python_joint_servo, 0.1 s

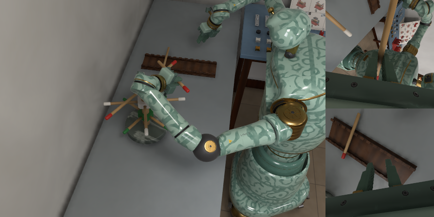R joints 136 77 -120 129 -132 90 74, 489 -356 163, 38 -8 -92, -70 -68 -23, 25. L joints 102 36 -60 72 -87 126 -29, 528 137 346, -42 -73 -53, -38 -39 84, 11. Torso joints 198. Base. Camera 390 990 1232, 14 -62 -77, -98 -21 -1
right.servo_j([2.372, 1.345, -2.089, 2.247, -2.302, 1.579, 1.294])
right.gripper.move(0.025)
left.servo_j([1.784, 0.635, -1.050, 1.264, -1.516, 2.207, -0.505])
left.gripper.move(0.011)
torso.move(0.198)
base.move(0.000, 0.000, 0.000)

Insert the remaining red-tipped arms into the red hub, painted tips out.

right.servo_j([2.373, 1.348, -2.089, 2.249, -2.303, 1.579, 1.294])
left.servo_j([1.783, 0.636, -1.048, 1.268, -1.515, 2.205, -0.503])
left.gripper.move(0.000)
base.move(0.010, 0.010, 0.100)
